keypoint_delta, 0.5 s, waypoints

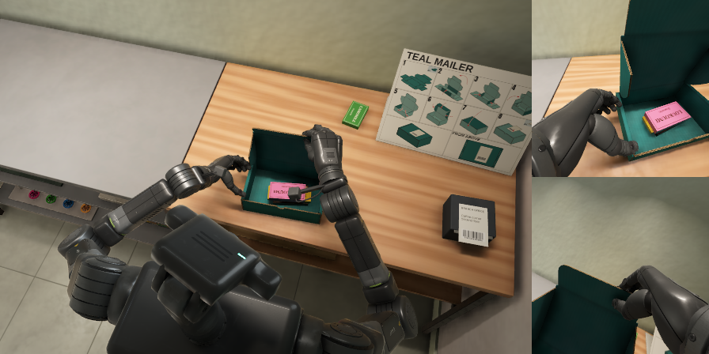R 75 933 624, -28 64 72, 9 -73 68, 0, tips 17 40 123, 23 54 126, 4 51 124, -12 49 121, -27 49 109. L -105 1104 596, 57 81 -10, -14 -3 -99, 74, tips 20 -2 124, 21 -92 125, 4 -90 125, -13 -91 121, -27 -93 108. Base. Camera 1969, -3 88 48, 100 4 0

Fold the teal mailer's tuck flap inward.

R492555465511440549509423540t501527486i496479490m501494496r501497499l501499500 L502509498499501503498502494t495498500i499502500m500500500r500500500l500500500 B500500500
